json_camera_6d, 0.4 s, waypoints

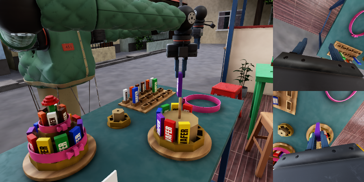R 177 -67 681, 4 94 34, 100 -1 -7, 15. L 399 -286 1108, 4 94 34, -48 32 -82, 74. Base. Camera 391, -4 -94 -34
{"right": {"position": [0.177, -0.067, 0.681], "rotation": [0.060, -0.345, 0.937, 0.997, -0.014, -0.069], "gripper": 0.015}, "left": {"position": [0.399, -0.286, 1.108], "rotation": [0.877, 0.134, -0.462, -0.479, 0.317, -0.818], "gripper": 0.074}, "base": [0.000, 0.000, 0.000]}

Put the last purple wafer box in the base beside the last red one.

{"right": {"position": [0.213, -0.050, 0.590], "rotation": [-0.151, -0.332, 0.931, 0.988, -0.090, 0.128], "gripper": 0.010}, "left": {"position": [0.399, -0.286, 1.108], "rotation": [0.877, 0.134, -0.462, -0.479, 0.317, -0.818], "gripper": 0.074}, "base": [0.000, 0.000, 0.000]}
